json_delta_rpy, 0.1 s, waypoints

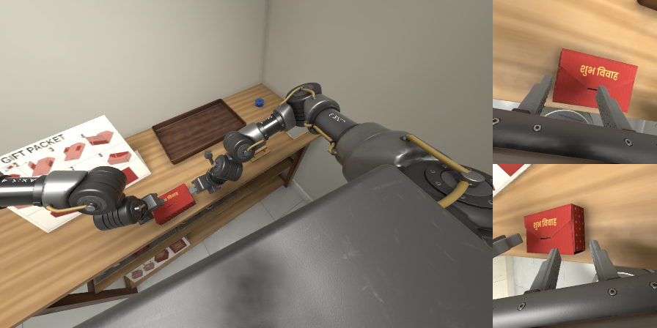R 450 16 103, 32 55 -77, 30 -83 -46, 43. L 447 188 106, 41 -2 -91, 14 -99 9, 64. Base. Camera 113 -31 694, 50 -24 -83, -44 -90 0

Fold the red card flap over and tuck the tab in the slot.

{"right": {"position": {"x": -8.6, "y": -40.3, "z": 10.0}, "rotation": {"roll": -2.5, "pitch": -0.4, "yaw": 0.0}, "grip": 0.55}, "left": {"position": {"x": -18.2, "y": 31.2, "z": 10.0}, "rotation": {"roll": -0.2, "pitch": 0.0, "yaw": 0.0}, "grip": 0.61}}
